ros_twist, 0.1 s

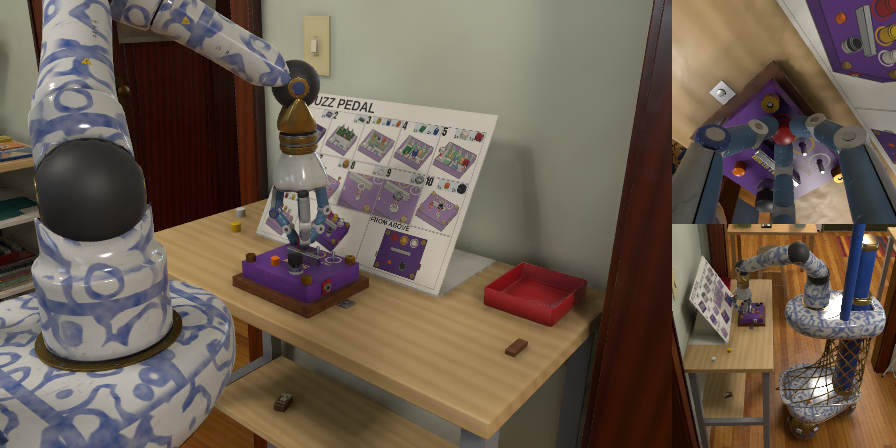R 449 47 64, 3 -1 -100, 30 -95 2, 13, tips 0 -14 146, 12 7 146, -14 7 145. Base. Camera -272 -591 432, 74 58 -34, 62 -78 0

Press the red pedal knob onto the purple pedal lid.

twist: {linear: {x: 0.000, y: 0.000, z: -0.026}, angular: {x: 0.00, y: 0.00, z: 0.00}}
gripper: {position: 0.000}
thumb: {thumb_x: 0.000, thumb_y: 0.000, thumb_z: 0.000}
index: {index_x: 0.000, index_y: 0.000, index_z: 0.000}
middle: {middle_x: 0.000, middle_y: 0.000, middle_z: 0.000}
cmd_vel: {linear: {x: 0.000, y: 0.000}, angular: {z: 0.00}}
